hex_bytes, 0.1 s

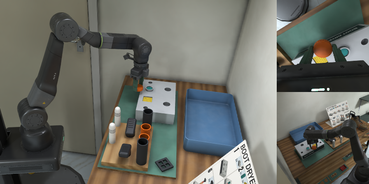R 34 750 1189, -4 100 1, 49 1 87, 51. Base. Camera 1673, 3 55 83, 100 -5 0

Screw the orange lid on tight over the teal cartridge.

78688C7B38178245EB942800800800
